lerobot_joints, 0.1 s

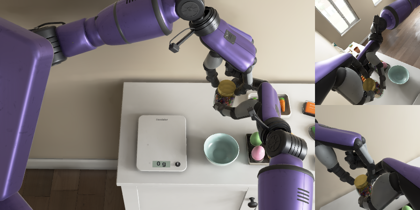R joints 45 25 -49 80 77 -39 32, 866 -7 141, -15 80 -58, 98 18 0, 59, tips 27 39 217, 42 124 220, 11 125 220, -18 75 98, -39 73 89. L joints 60 10 -45 74 60 -77 -20, 863 1 202, -2 0 -100, -45 90 1, 27, tips 20 -46 217, 28 -122 219, 11 -76 118, -17 -71 105, -37 -71 95. Torso joints 560. Camera 105 -477 1405, 38 40 -83, 72 -70 -1
{"right_j1.pos": 45.2, "right_j2.pos": 25.4, "right_j3.pos": -49.3, "right_j4.pos": 79.7, "right_j5.pos": 76.9, "right_j6.pos": -38.8, "right_j7.pos": 32.3, "right_grip.pos": 35, "right_thumb_x.pos": 26.8, "right_thumb_y.pos": 39.2, "right_thumb_z.pos": 217.3, "right_index_x.pos": 42.3, "right_index_y.pos": 124.3, "right_index_z.pos": 220.0, "right_middle_x.pos": 11.2, "right_middle_y.pos": 125.2, "right_middle_z.pos": 219.6, "right_ring_x.pos": -17.9, "right_ring_y.pos": 75.0, "right_ring_z.pos": 98.0, "right_little_x.pos": -38.8, "right_little_y.pos": 73.2, "right_little_z.pos": 89.0, "left_j1.pos": 59.9, "left_j2.pos": 10.4, "left_j3.pos": -45.1, "left_j4.pos": 73.8, "left_j5.pos": 59.8, "left_j6.pos": -77.4, "left_j7.pos": -20.4, "left_grip.pos": 16, "left_thumb_x.pos": 20.2, "left_thumb_y.pos": -45.8, "left_thumb_z.pos": 216.7, "left_index_x.pos": 28.2, "left_index_y.pos": -121.6, "left_index_z.pos": 219.0, "left_middle_x.pos": 11.2, "left_middle_y.pos": -75.6, "left_middle_z.pos": 117.7, "left_ring_x.pos": -17.3, "left_ring_y.pos": -70.8, "left_ring_z.pos": 105.2, "left_little_x.pos": -37.1, "left_little_y.pos": -70.6, "left_little_z.pos": 94.7, "t1.pos": 559.6}

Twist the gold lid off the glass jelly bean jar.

{"right_j1.pos": 45.0, "right_j2.pos": 25.6, "right_j3.pos": -49.4, "right_j4.pos": 80.2, "right_j5.pos": 75.9, "right_j6.pos": -38.4, "right_j7.pos": 33.4, "right_grip.pos": 26, "right_thumb_x.pos": 30.3, "right_thumb_y.pos": 64.1, "right_thumb_z.pos": 212.3, "right_index_x.pos": 40.4, "right_index_y.pos": 110.7, "right_index_z.pos": 217.1, "right_middle_x.pos": 10.7, "right_middle_y.pos": 111.1, "right_middle_z.pos": 215.1, "right_ring_x.pos": -17.6, "right_ring_y.pos": 74.9, "right_ring_z.pos": 97.7, "right_little_x.pos": -37.5, "right_little_y.pos": 72.4, "right_little_z.pos": 89.2, "left_j1.pos": 57.1, "left_j2.pos": 10.8, "left_j3.pos": -45.3, "left_j4.pos": 81.2, "left_j5.pos": 46.7, "left_j6.pos": -77.6, "left_j7.pos": 0.2, "left_grip.pos": 7, "left_thumb_x.pos": 30.1, "left_thumb_y.pos": -70.4, "left_thumb_z.pos": 210.9, "left_index_x.pos": 29.9, "left_index_y.pos": -98.4, "left_index_z.pos": 213.2, "left_middle_x.pos": 11.2, "left_middle_y.pos": -75.6, "left_middle_z.pos": 112.7, "left_ring_x.pos": -17.3, "left_ring_y.pos": -71.8, "left_ring_z.pos": 100.2, "left_little_x.pos": -37.1, "left_little_y.pos": -71.6, "left_little_z.pos": 90.7, "t1.pos": 560.0}
